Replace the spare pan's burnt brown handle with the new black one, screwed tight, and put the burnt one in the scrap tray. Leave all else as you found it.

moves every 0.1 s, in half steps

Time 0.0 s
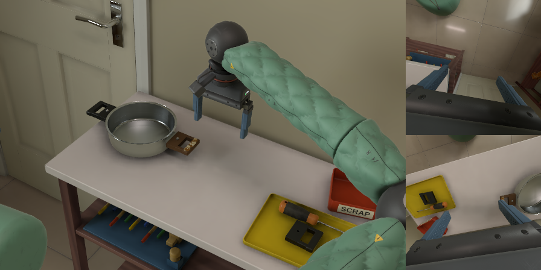C538 R520688493500600500414500551110e590649389 L373707511500600500414500551110e267695460

R501498496 L499496496
B503500500
B510500500
B519500500
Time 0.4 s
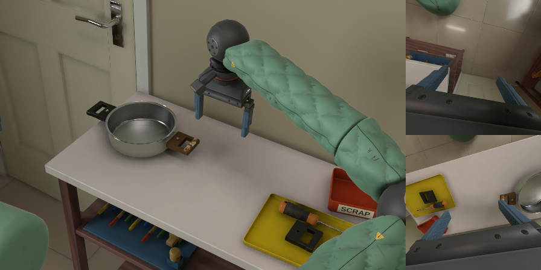C538 R522688495500600500414500551110e591649390 L374706513500600500414500551110e268695461

B526500500
L502500501 B530500500
B529500500
B526500500
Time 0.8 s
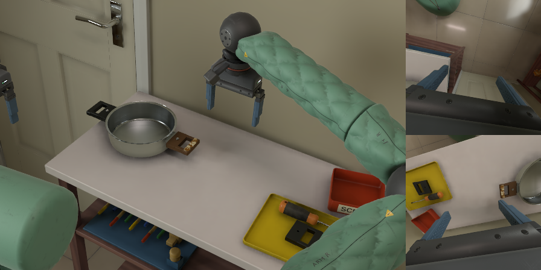C538 R529689507500600499414500551110e597649401 L381707525500600500414500551110e274695472

B519500500
R498492493
hold
hold
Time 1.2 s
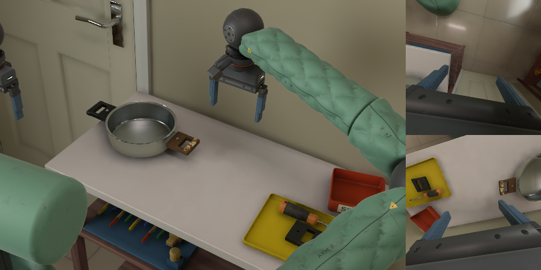C538 R530688509500600500414500551110e600649404 L382707527500600500414500551110e276697476

hold
hold
hold
hold
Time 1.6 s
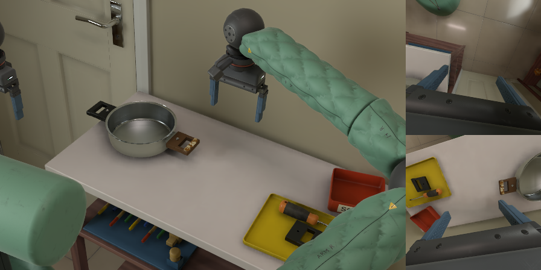C538 R530688509500600500414500551110e600649405 L382707528500600500414500551110e276695476

hold
R504500493500504500460 L512494496499510497460
R509504490500506500460 L530490497499524496460
R517508487500512500460 L549484499498538493460
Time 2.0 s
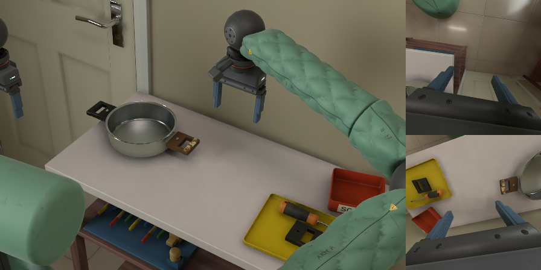C538 R531689508500600500416500554087e600649404 L386706528502600499421502561076e276686475

R521512482500518500460 L566480499497550491473
R527518477500524500468 L578478500498558487500
R532524473502530501500 L584476500499564485500
R537526470502534501500 L583478502501564484500
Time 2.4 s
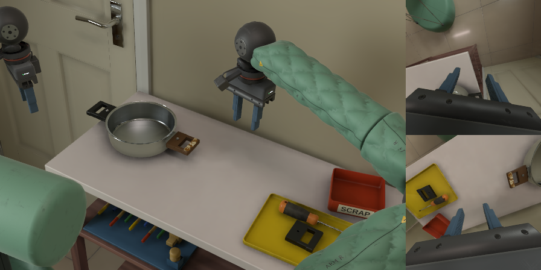C538 R537694503500600500428500569044e604651398 L403702528509599494454509588060e283657475

R540528467500536500500e521512467 L586476501502566482500
R543530466500536500500e520508466 L587476499502568480500
R541528465500536500500e521514467 L587476499504566480500
R541528465500538500500e521518467 L588476502507566479500
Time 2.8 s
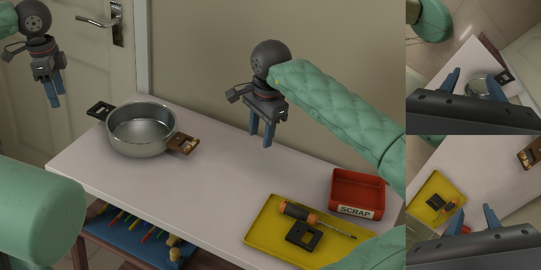C538 R546701497500600500450500586044e610653389 L421698529519598490503510599060e294644482

R542528468500538500500e519518468 L586476501509564480500
R540528467500538500500e520518466 L586476501509564478500
R541528465500536500500e520520466 L586476501509564478500
R541530465500536500500e518518466 L584476500511562478500
